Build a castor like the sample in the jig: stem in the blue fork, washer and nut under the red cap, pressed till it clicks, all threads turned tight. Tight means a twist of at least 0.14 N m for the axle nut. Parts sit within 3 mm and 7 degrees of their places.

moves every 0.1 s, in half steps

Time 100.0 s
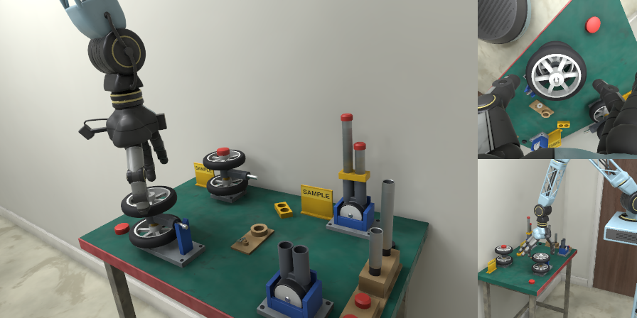C520 R443571415500600502486498599129t500422676i530625657m500575678r470624657e415395377

R532452495500512500500t500510500m500490500e489472474
R552450492500518500500t500510500m500489500e497474474
R568454488500524500500t500508500m500489500e511478476
R580460489502528500500t500506500m500489500e521484481
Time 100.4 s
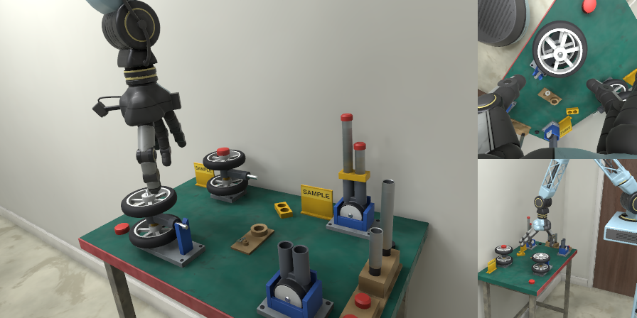C520 R454559413500600502501498600105t500433676i530625657m500561678r470625657e415390372

R585470487502530500500t500506500m500488500
R583476487500532500500t500507500m500488500
R585482487500532500500t500508500m500488497
R584488489502532500500t500509500m500488492
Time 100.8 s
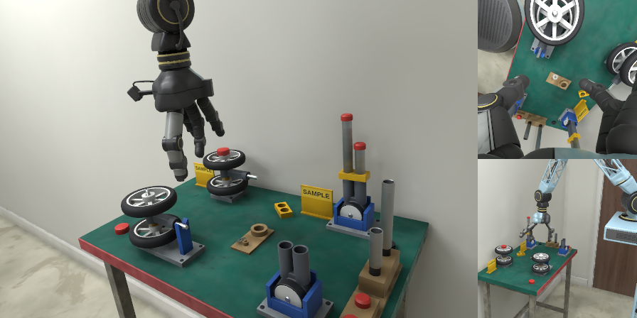C520 R470555411500600503521497598087t500439676i530625657m500549678r470625657e421389370

R587498487502530498500t500509500m500488487
R583508487500526498500t500509500m500489485
R566522488500520498500t500509498m500490489
R550532492500516500500t500509494m500490494
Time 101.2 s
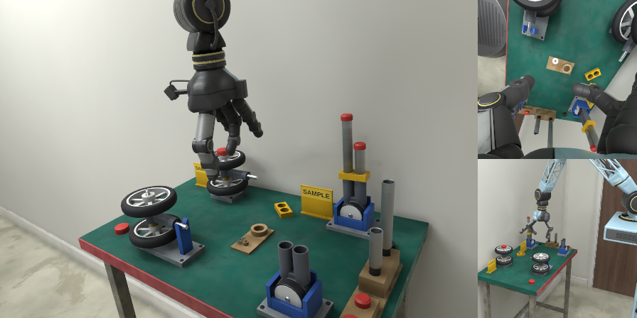C520 R487557408501600504540496591059t500450675i530625657m500532661r470625657e429392372

R528544493500512500500t500511489m500490498e529532525
R514554498t500511485m500495500e527536527
R504570500502502498500t500511486m500495500e533544529
R502582498t500510491m500495500e541550529
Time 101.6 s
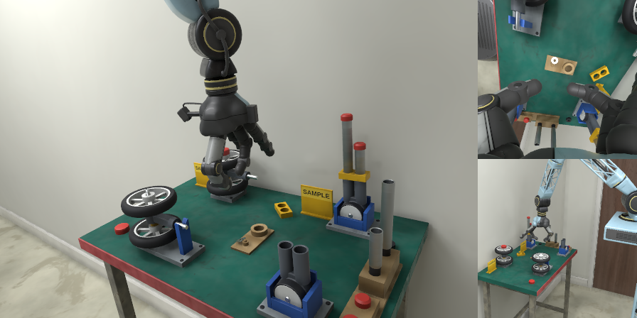C520 R490570408501600504544496590037t500464660i530625657m500525660r470625657e436400377

R500590498t500508496e549556530
R500590500t500506500e553558526
R500582500t500505501e551556522
R500572500t500506501e545550516
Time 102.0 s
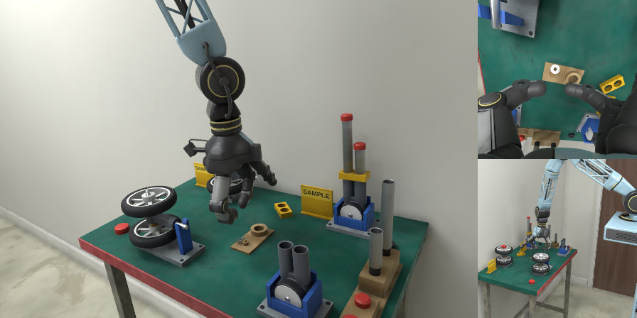C520 R491588408502600504544496590026t500471658i530625657m500521660r470625657e446413383

R500554498e536538511
R500538498t500505500e526526505
R500516500t500501499i500499501m500497499r500499501e516512501
R498506500500502500500i500500501m500500501r500500499e508504498
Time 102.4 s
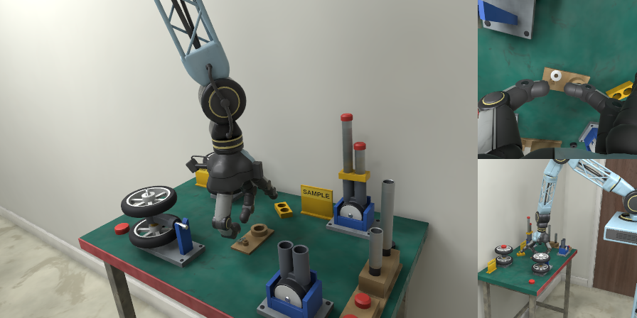C520 R490595407502600504544496590021t500475658i530624657m500520660r470624657e451419385

Rt500500499m500499500r500500499
R500498500500500500500t500501500m500501500r500501499
Rm500501500
R500502498i500501499
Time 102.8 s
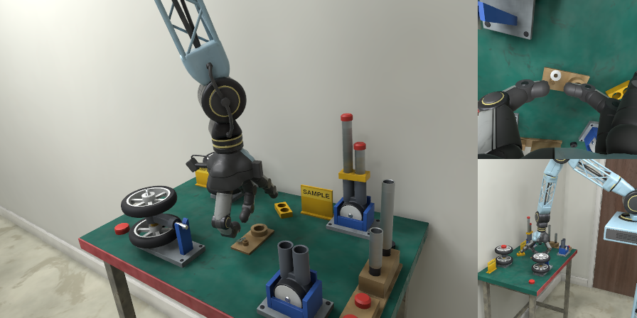C520 R490595408502600504545496589021t500476658i530624658m500520660r470625656e451418385

R500514498t500501500
R502524498
R502532500
R500536500
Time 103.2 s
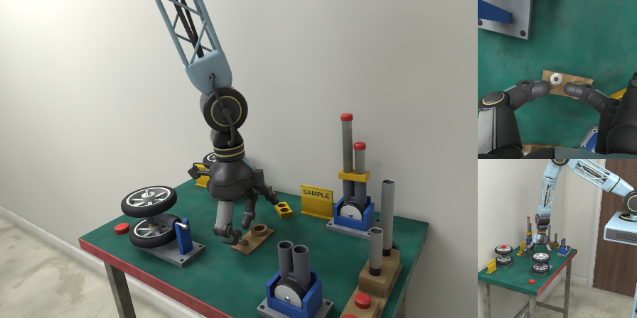C520 R491600407502600504544496589021t500476657i530624658m500521660r470625656e454422386

R500532498
R500522500
R500512500
hold
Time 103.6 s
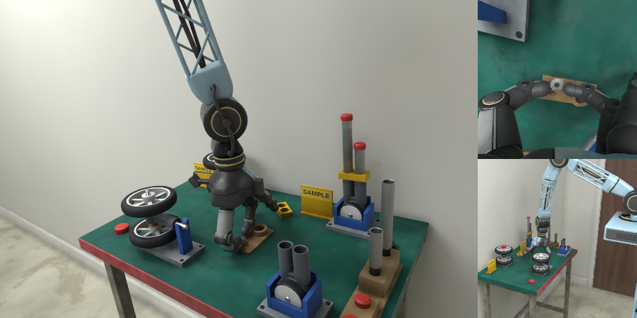C520 R490604407502600504544495590020t500476657i530623658m500520659r470625656e457425386

hold
Rm500502502
hold
Rm500503502
R502502498t500502500m500501502
Rt500505500m500497501
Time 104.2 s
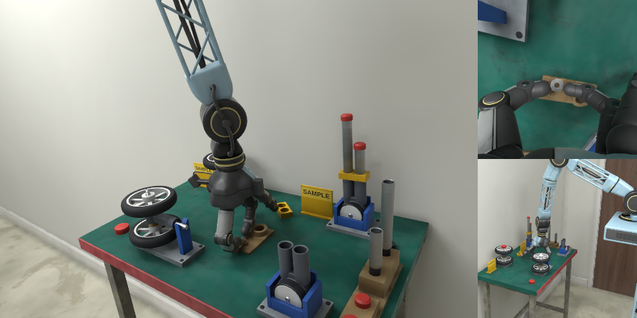C520 R490604407502600505544495590019t500477658i530623658m500520659r470625656e458425386

hold
R502502498t500505500m500496501
R502500498t500499500m500496501
Rt500500499i500501499m500498499r500499501
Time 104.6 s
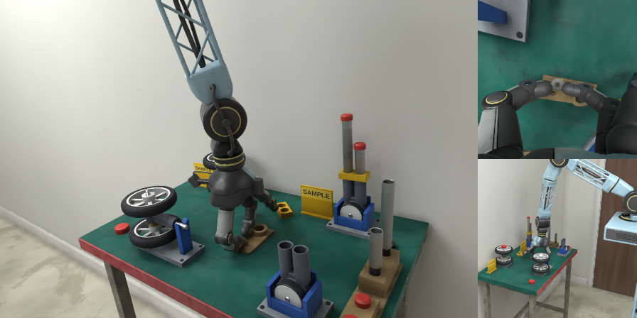C520 R490604407502600504544495590014t500479658i530623658m500517661r470625656e457425386

Rt500502498i500497502m500496497r500494506
Ri500493505r500493506
Rt500504499i500492506m500496498r500493506
Ri500495504r500492506
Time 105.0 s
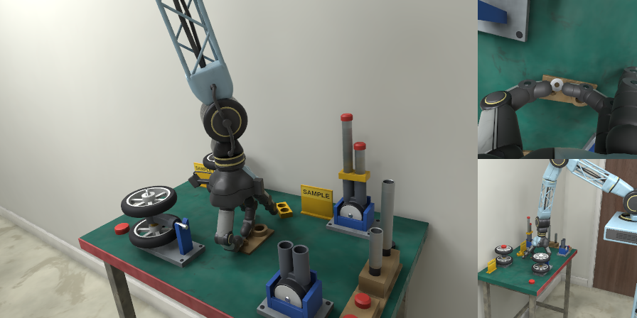C520 R490604407502600504544495590014t500479658i530612668m500517659r470618662e457425386

Ri500499501r500492506
Ri500501499r500492506
Rm500495498r500492505
R500496500r500493504
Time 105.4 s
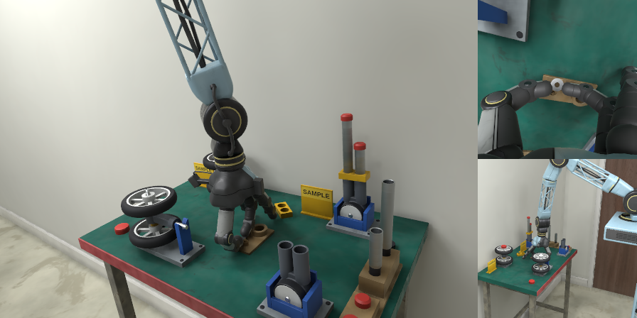C520 R490604407502600504544495589014t500480658i530611668m500517660r470608669e457425386

R500478500i500497502r500495503
R496456502i500495503m500496499r500495503
R478432503i500497502r500497501
R456416506t500502499m500498500r500499500
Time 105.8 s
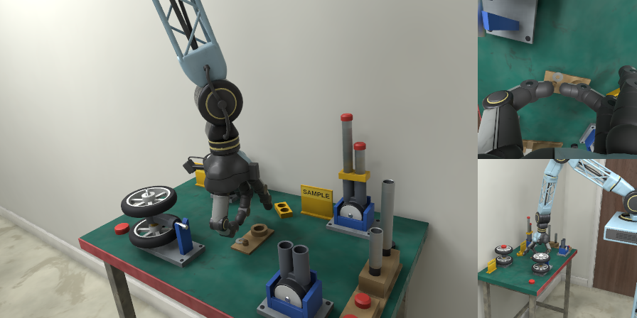C520 R489596408502600504545495589007t500482657i530607670m500513658r470603672e452418385

R436416510t500500501i500517487m500501502r500521485
R452448508t500503501i500517487m500497502
Rt500504501m500497501r500518487
Rt500505500m500495500
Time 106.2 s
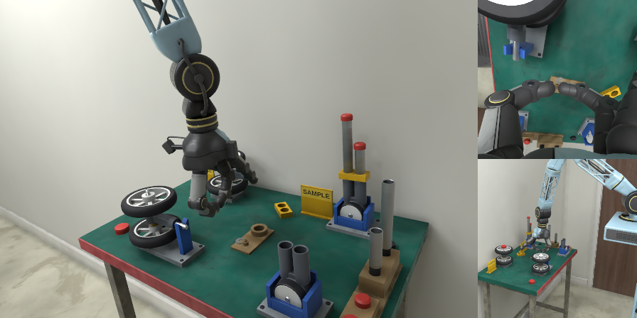C520 R480584409502600504545495589004t500484658i530623659m500511660r470623659e440409383

Rt500505500m500495500
Rt500504500
R502502500t500497500m500504500
R514508498t500493500m500509500
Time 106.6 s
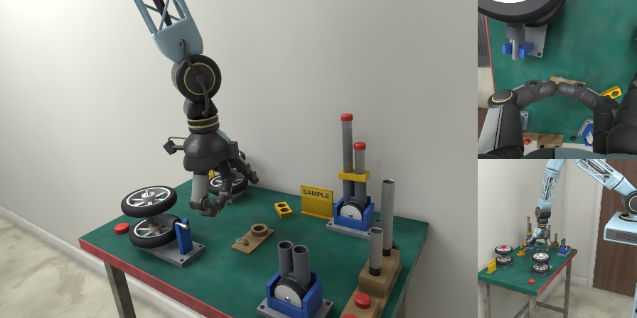C520 R480585409502600504544496589000t500487658i530624657m500510661r470624657e440409383

R526520497498498500500t500489501m500512499
R540538495498494502500t500491500
R544552496496492502500
R534552495498494502500
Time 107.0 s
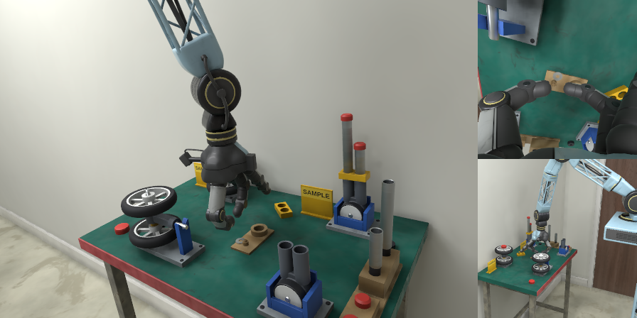C520 R488593408501600501541498591019t500478658i530624657m500520660r470624657e447416385

R516540499498496500500
R506520498
hold
hold
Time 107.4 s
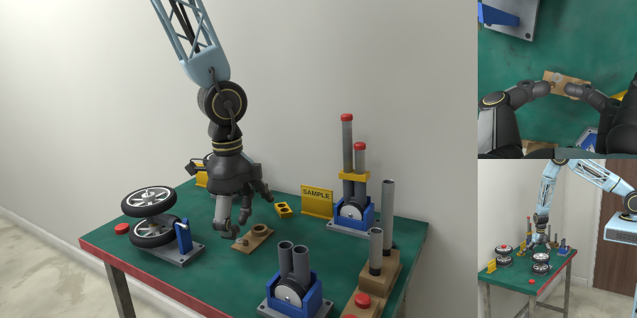C520 R489597408501600501540499592020t500477658i530624657m500521660r470624657e450421387

R500516500
R500534500
R500540500
R500530500
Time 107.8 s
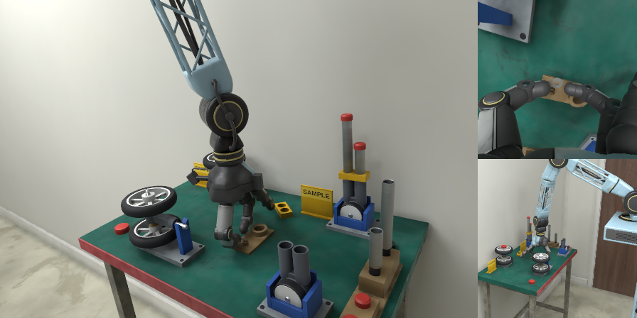C520 R490603408501600501540499592020t500477658i530624657m500521660r470624657e453425388

R500518498
hold
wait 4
Rt500504500m500497500
Rt500506500m500495500
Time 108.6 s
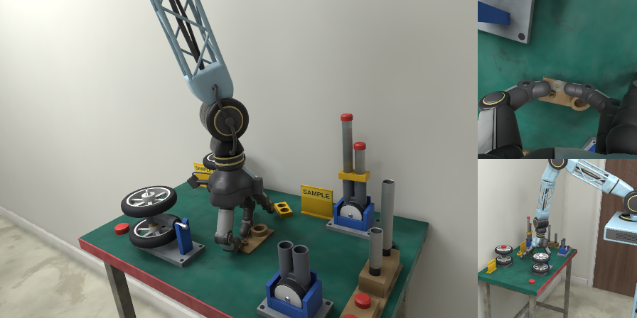C520 R490605408501600501540499592018t500478657i530624657m500520660r470624657e454427388

hold
Rm500495500
Rt500499500m500498499
Rt500501498i500497503m500495497r500496503
Ri500493506r500493506
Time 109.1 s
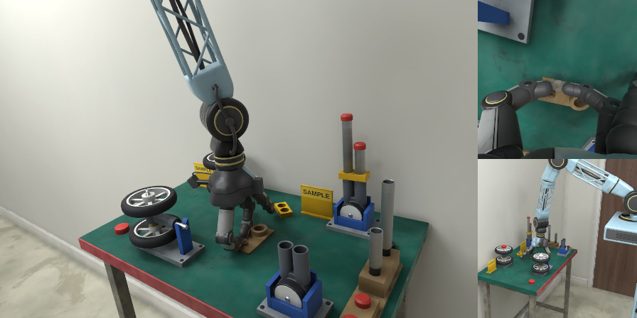C520 R490605408501600501540499592014t500480657i530623658m500518660r470622659e454427388

Rt500503499i500491508m500494498r500493506
Ri500492507m500495498r500492506
Ri500493505r500492506
Ri500495504r500492506
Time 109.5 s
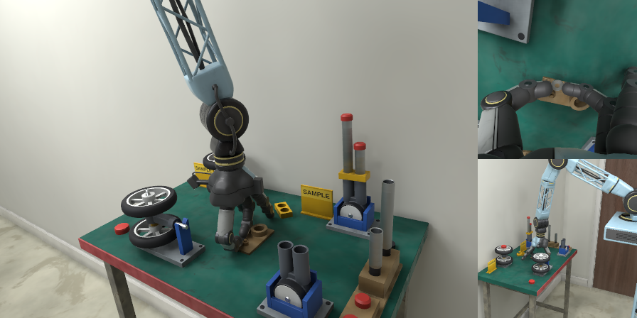C520 R490605408501600501540499592014t500480658i530613667m500518660r470613666e454427388

R500490500i500497502r500492505
R500472500i500495503r500493504
R494450502i500497502m500494497r500496502
R484432501i500497502r500495503
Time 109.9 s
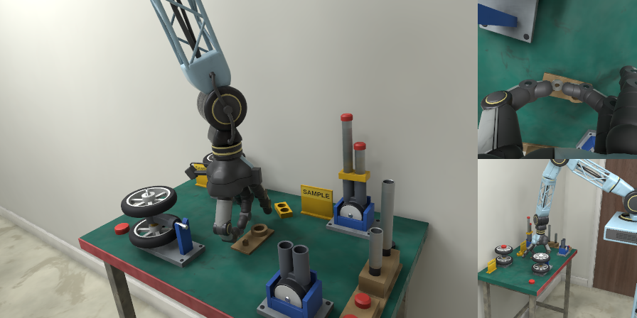C520 R489597408501600501540498592014t500480658i530609669m500517660r470606671e452422387

R468424503i500496502r500495503
R450422508i500497502
R434426510
R422432511i500497501m500495498
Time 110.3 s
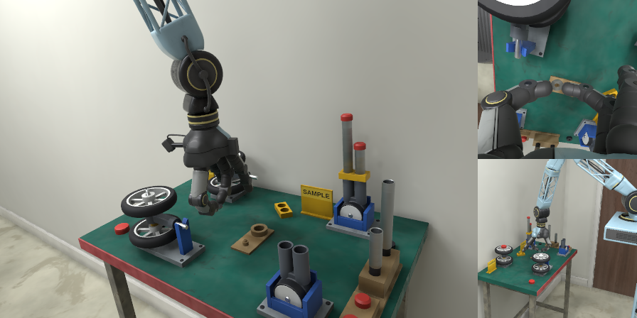C520 R477582410501600502540498592014t500480658i530606671m500517660r470601673e439409383

R416440511i500499500r500499500e410452487
R411448513e408458487
R409456515i500497502r500499500e410464485
R407460515e415470483
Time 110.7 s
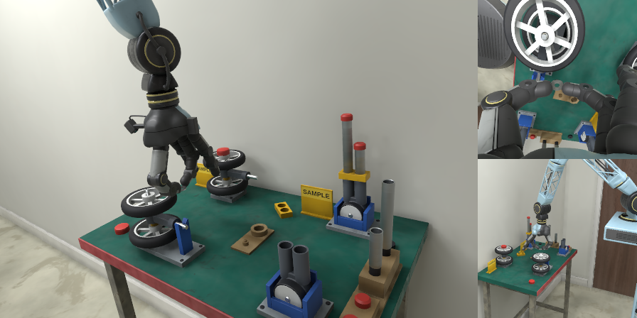C520 R459571413501600501540498592014t500480658i530603672m500517660r470600674e421399380

R411470513e422476485
R418482511e434484492
R438496510i500500499e454496498
R462510507e476504505
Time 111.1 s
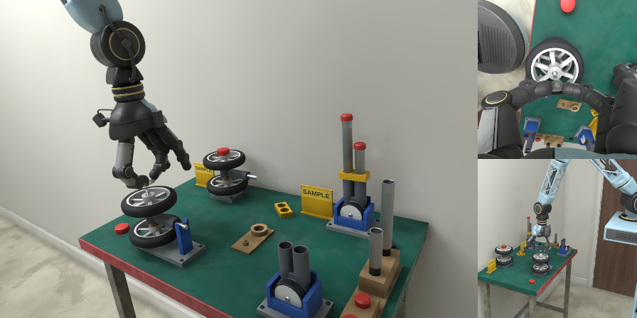C520 R444568415501600501540499592014t500480658i530600674m500517660r470600674e407395378

R482514501e494508508
Ri500499500e500504504
R500500500502498502500
hold
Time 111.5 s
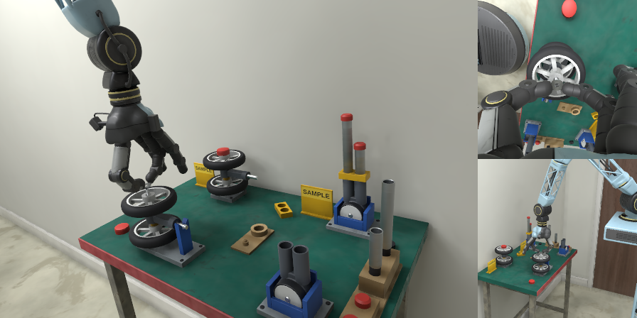C520 R442569415501600501540499592014t500480658i530600673m500517660r470600674e406396379

hold
hold
R500502498
R502506498
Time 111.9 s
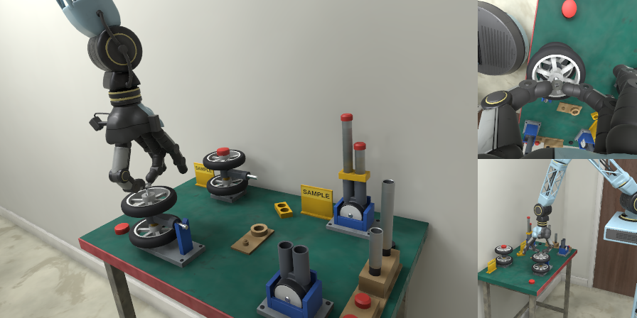C520 R442570415500600502539498592014t500480658i530600673m500517660r470600674e407396378

R502510498
R500510498
R500510498
R500510500
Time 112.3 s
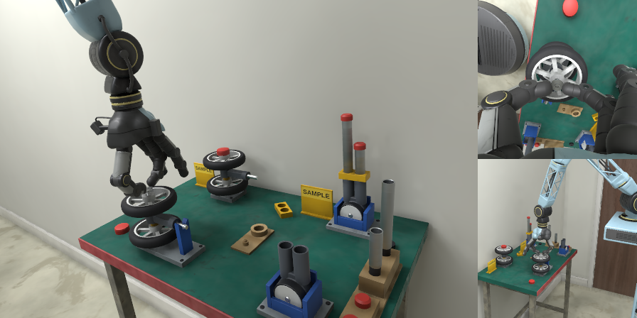C520 R443572415500600502539498592014t500480658i530600673m500517660r470600674e408397380

R500510500
R500510500
R500508498
R500508500
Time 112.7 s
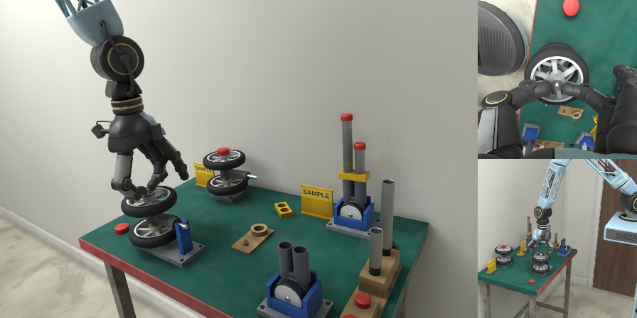C520 R442574415500600502539498592014t500480658i530600673m500517660r470600674e410399381

R500508500t500502499m500498499
Rt500499500m500499500
Rm500501500
Rm500501500
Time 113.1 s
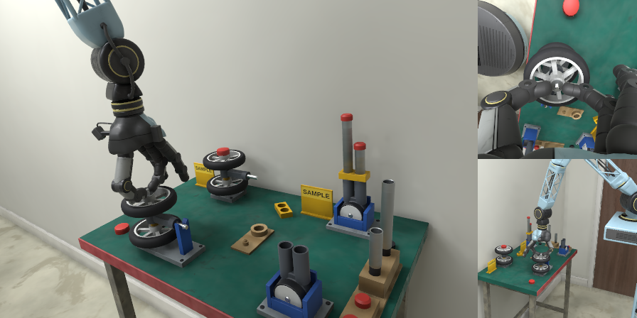C520 R442575415500600502539498592014t500480658i530600673m500517660r470600674e410399381

Rt500498500m500502500
Rm500502500
Rt500493501i500502499m500506500r500502499
Rt500493501i500512493r500513493
Rt500493500i500515491r500516490
Rt500495500i500515491r500516489
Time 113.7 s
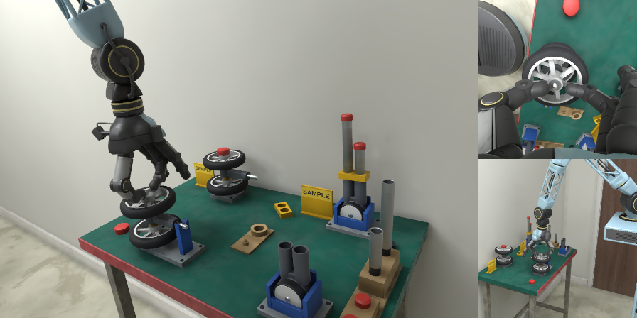C520 R442575415500600502539498592026t500474658i530608669m500523660r470609669e410399381

Rt500496500i500512492r500513490
Rt500501500i500510493r500510492
Ri500508494
Rt500503500r500504497
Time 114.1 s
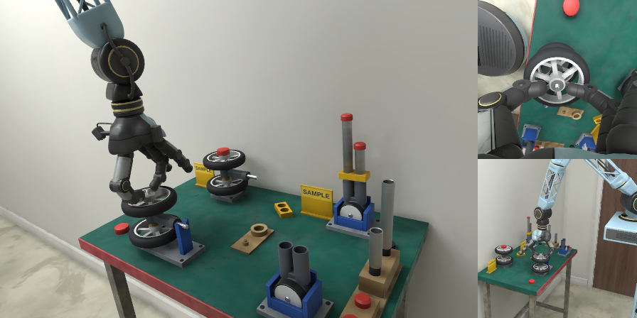C520 R442575415500600502539498592029t500472658i530621660m500524660r470622659e410399381

Ri500502498
R502492500
R502482498t500499500i500502498
R516480497500496500500m500501500
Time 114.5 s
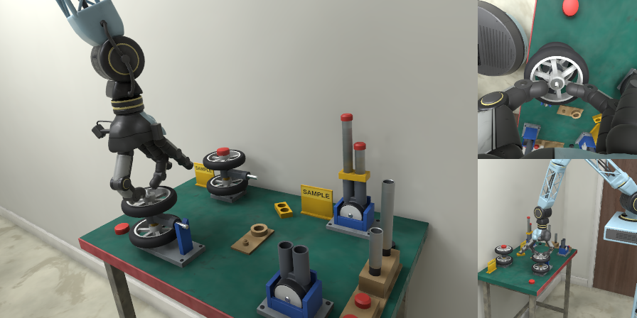C520 R443573415500600502539498592027t500474658i530622659m500524660r470625657e410398380

R538484493500490500500
R566490488500482500500
R589492485500474500500
R603494482502466500500i500503497
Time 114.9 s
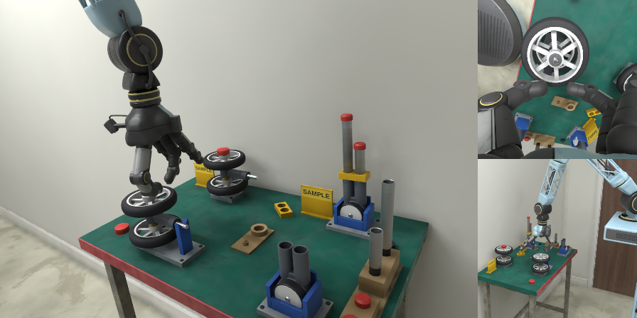C520 R455570413500600502527498596028t500473658i530622659m500525660r470625657e419396378

R609496482502460500500
R611500480502456500500e597504479
R611500480502452500500
R611502480502450500500
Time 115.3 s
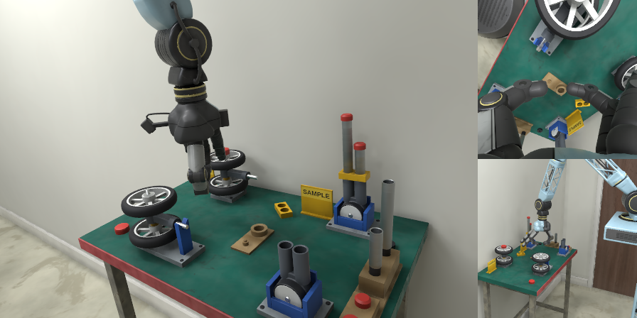C520 R478570409499600503496497600029t500473658i530622659m500525660r470625657e440397373

R611504480502448500500
R611506480502446500500
R611506480502444500500
R611508480502444500500
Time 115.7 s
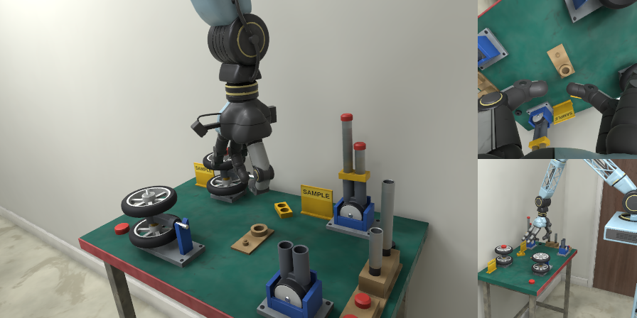C520 R501571404497600504457496590029t500473658i530622659m500525660r470625657e461401365

R611508480502444500500e587530461
R609512482502444502500e585534461
R609512484502444502500e583538459
R611516480502448502500e581544459
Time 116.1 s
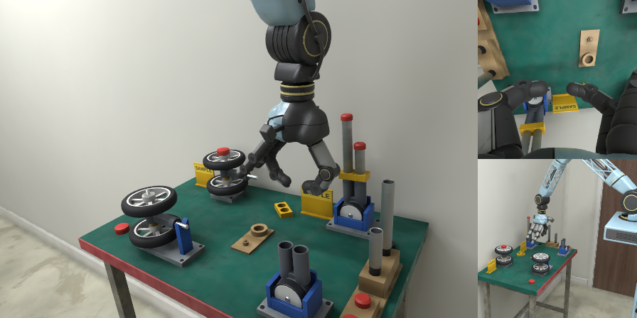C520 R524573400494600503424494565029t500473658i530622659m500525660r470625657e480408357

R609518480502450500500e577548461
R607522482502452500500e575554465
R607528484502454500500e571560466
R603536484502460500500e567568472
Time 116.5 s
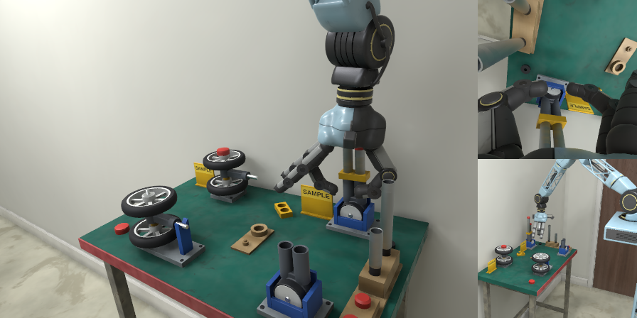C520 R544577396492600502408492538029t500473658i530622659m500525660r470625657e495419349

R595544483502464500500e561574476
R575550487500472500500
R548556492500480500500
R524554497502488498500
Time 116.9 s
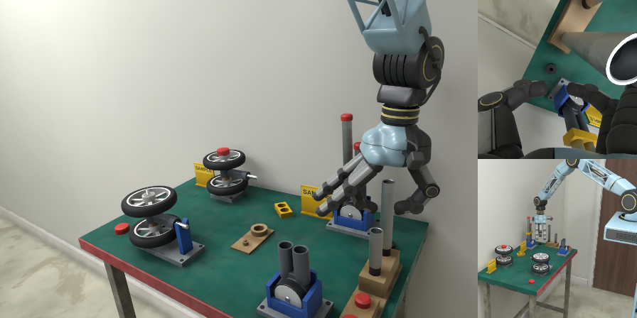C520 R563588393490600500401490513029t500473658i530622659m500525660r470625657e506435345

R508548498
R500532500500500498500
hold
hold
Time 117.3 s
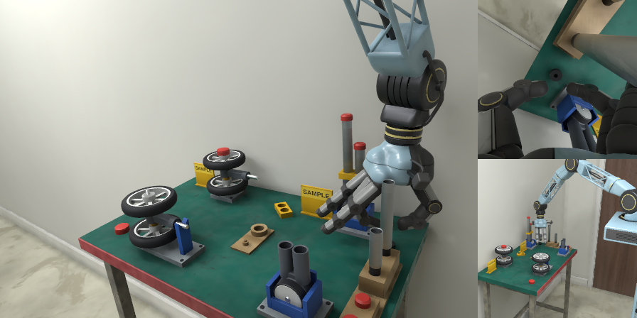C520 R564595393491600500401491511029t500473658i530622659m500525660r470625657e509440346

hold
R500502500
R498512500
R498524500
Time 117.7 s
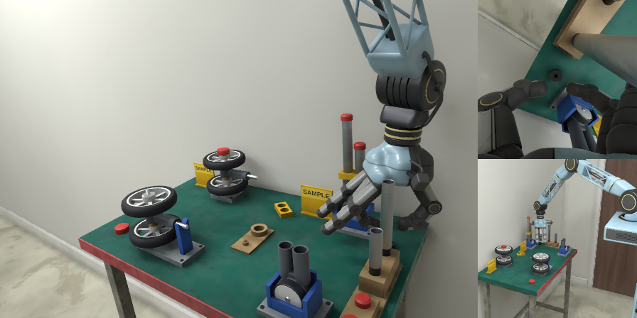C520 R563596393491600500401491511029t500473658i530622659m500525660r470625657e509441346

R498532500
R498536500
R498532500
R500522500
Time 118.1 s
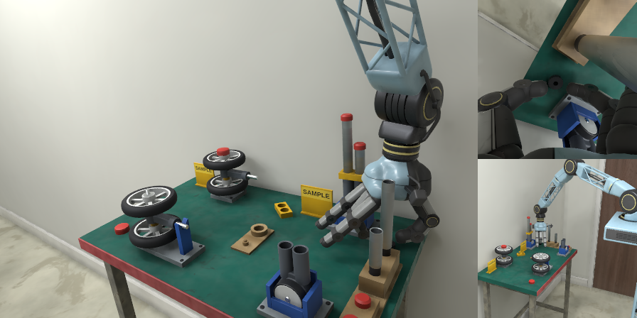C520 R563603393491600500401491511029t500473658i530622659m500525660r470625657e510446347

R500510500
hold
R500500500
Rt500502500i500503497m500498499
Rt500505500m500495499
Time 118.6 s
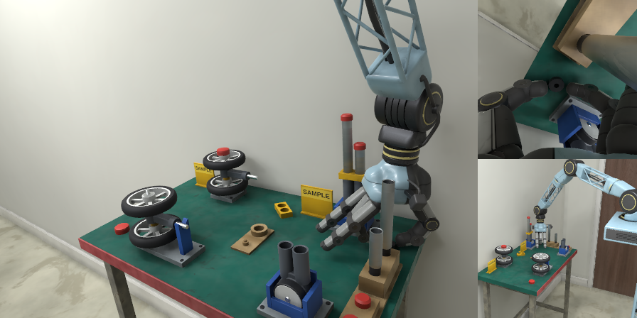C520 R563604393491600500401491511027t500473658i530622660m500524660r470625657e510447347

Rm500495500
Rt500504500i500503497m500495500
Rt500503500m500495500
Rt500503500m500495500
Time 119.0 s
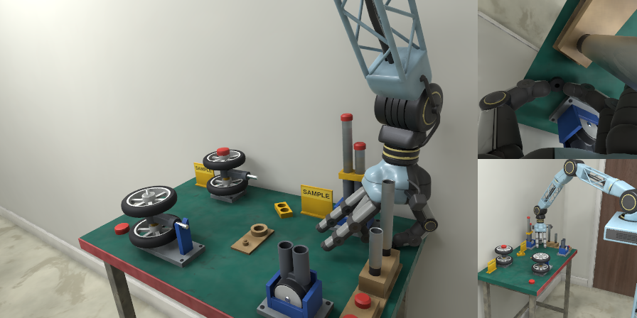C520 R563604393491600500401491511019t500477658i530621660m500519660r470625657e510447347

Rt500500499i500503497m500498499
Rt500501498i500501499m500496497r500497502
Rt500503498i500499500m500494497r500496504
R500502500i500499501r500495504
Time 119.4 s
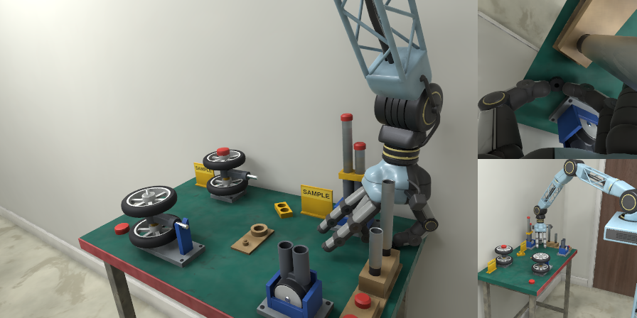C520 R563604393491600500401491511018t500477657i530618663m500518660r470622659e510447347

Rt500504499i500499501m500493498r500492506
Ri500500499m500492497
Rt500505498i500499501r500492506
Ri500498502m500491496r500492505
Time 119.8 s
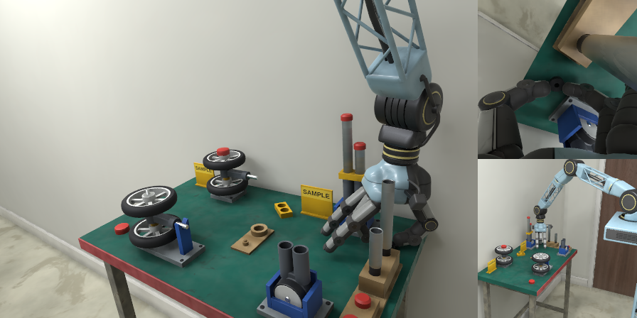C520 R563604393491600500401491511018t500477657i530617664m500518660r470613666e510447347

Rt500506498i500493505m500490496r500492505
R500498500i500496503m500489495r500493504
R500482500t500507497i500496503r500494504
R500458500t500508497i500496503m500487494r500494504
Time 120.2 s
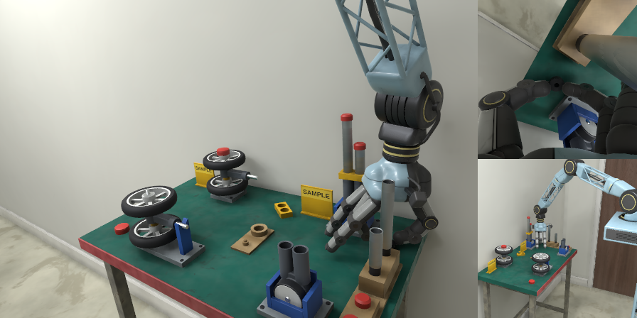C520 R563603393491600500401491511017t500477658i530612667m500518660r470606670e510446347

R500426500t500508496m500487493r500494503e484444491
R500406500t500509496i500498502m500486493r500494503e478430489
R496402500500498502500e477428485
R492408502500494502500m500485492r500496502e477432483
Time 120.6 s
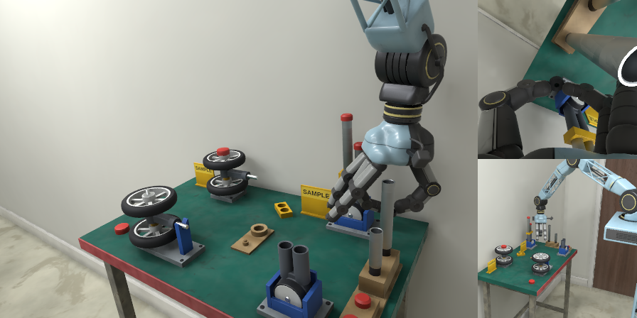C520 R563583393491600501401491510017t500478658i530609670m500518661r470599674e506433344

R472418505500486500500e472434489
R450428510500480500500i500499500r500497502e464432493
R423440515500472502500e458432499
R409448517498468502500e454434502
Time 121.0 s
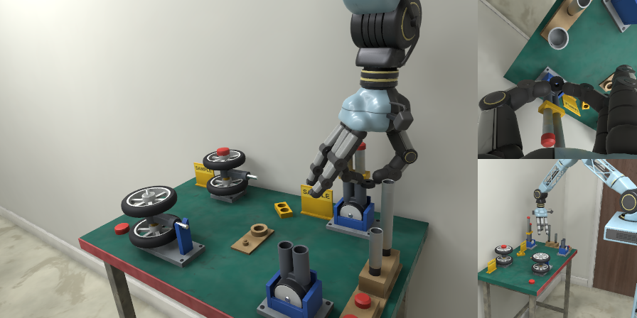C520 R551569395491600500401491494017t500478658i530603673m500518661r470596676e499418342

R399458518498464500500e452438504
R393466518500460500500e452446504
R391472518500456502500
R391478518498454502500
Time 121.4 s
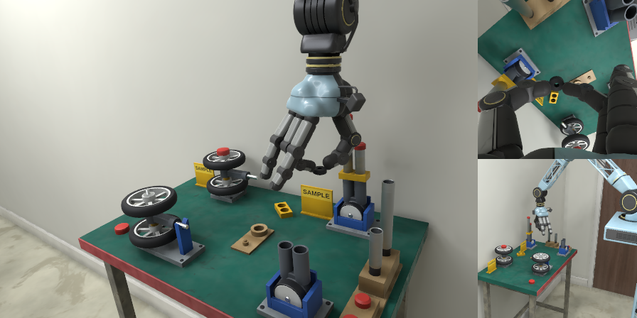C520 R529562399492600497407492465017t500478658i530601674m500518661r470596676e489406343

R391482520498454502500
R389486520500452502500
R389488520500452500500
R389490518500452500500e472478505
